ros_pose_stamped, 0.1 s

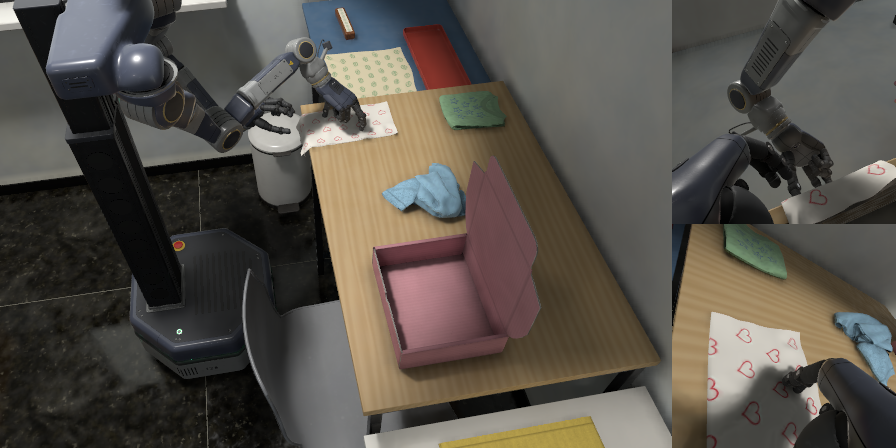R 527 55 874, 1 -1 -100, 82 -58 2, 96, tips 16 -12 123, 24 105 125, 6 106 125, -10 40 66, -21 39 60. L 370 105 848, 89 -42 -19, -21 0 -98, 52, tips 15 -13 124, 24 -80 125, 6 -81 125, -10 -40 66, -22 -39 59. Base. Camera 296 -1223 1996, 10 62 -78, 98 -17 -1
right_pose: {position: {x: 0.5270, y: 0.0547, z: 0.8737}, orientation: {x: 0.888, y: 0.459, z: 0.005, w: 0.007}}
right_gripper: {position: 0.0960}
right_thumb: {thumb_x: 0.0157, thumb_y: -0.0123, thumb_z: 0.1226}
right_index: {index_x: 0.0240, index_y: 0.1047, index_z: 0.1247}
right_middle: {middle_x: 0.0064, middle_y: 0.1063, middle_z: 0.1251}
right_ring: {ring_x: -0.0097, ring_y: 0.0401, ring_z: 0.0658}
right_little: {little_x: -0.0214, little_y: 0.0392, little_z: 0.0597}
left_pose: {position: {x: 0.3700, y: 0.1052, z: 0.8484}, orientation: {x: -0.440, y: 0.633, z: -0.554, w: 0.315}}
left_gripper: {position: 0.0522}
left_thumb: {thumb_x: 0.0150, thumb_y: -0.0132, thumb_z: 0.1242}
left_index: {index_x: 0.0238, index_y: -0.0801, index_z: 0.1251}
left_middle: {middle_x: 0.0062, middle_y: -0.0806, middle_z: 0.1250}
left_ring: {ring_x: -0.0098, ring_y: -0.0402, ring_z: 0.0659}
left_little: {little_x: -0.0216, little_y: -0.0394, little_z: 0.0595}
base: {forward: 0.0000, left: 0.0000, turn_left: 0.000}

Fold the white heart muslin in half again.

right_pose: {position: {x: 0.5251, y: 0.0531, z: 0.8940}, orientation: {x: 0.882, y: 0.471, z: 0.014, w: 0.015}}
right_gripper: {position: 0.0796}
right_thumb: {thumb_x: 0.0147, thumb_y: 0.0057, thumb_z: 0.1246}
right_index: {index_x: 0.0240, index_y: 0.0927, index_z: 0.1257}
right_middle: {middle_x: 0.0064, middle_y: 0.0943, middle_z: 0.1251}
right_ring: {ring_x: -0.0097, ring_y: 0.0401, ring_z: 0.0656}
right_little: {little_x: -0.0211, little_y: 0.0393, little_z: 0.0592}
left_pose: {position: {x: 0.3701, y: 0.1052, z: 0.8484}, orientation: {x: -0.440, y: 0.633, z: -0.554, w: 0.315}}
left_gripper: {position: 0.0521}
left_thumb: {thumb_x: 0.0152, thumb_y: -0.0138, thumb_z: 0.1242}
left_index: {index_x: 0.0238, index_y: -0.0803, index_z: 0.1251}
left_ring: {ring_x: -0.0099, ring_y: -0.0402, ring_z: 0.0660}
left_little: {little_x: -0.0214, little_y: -0.0394, little_z: 0.0595}
base: {forward: 0.0002, left: 0.0000, turn_left: 0.000}
